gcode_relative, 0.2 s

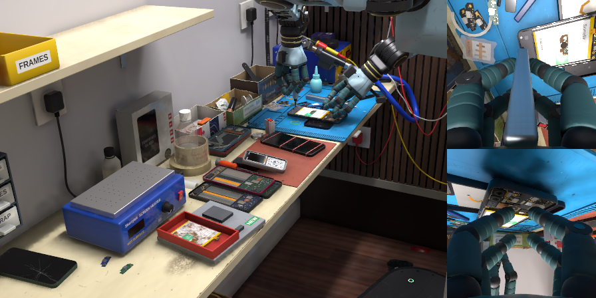R 378 -26 44, 54 46 -70, -65 76 0, 14, tips 19 -15 131, 19 15 131, -19 15 131, -19 -14 131. L 504 4 83, 3 0 -100, -100 1 -3, 7, tips 18 13 131, 19 -10 131, -19 -5 130, -19 6 130. Base. Camera -528 1255 645, 66 -62 -42, -70 -71 -5

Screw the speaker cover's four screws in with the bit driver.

T1 G91 G1 X0.0 Y0.0 Z0.0 A0.0 B0.0 C0.0 S16.7
T2 G91 G1 X-7.1 Y-6.0 Z-0.2 A0.0 B-0.1 C25.3 S0.0
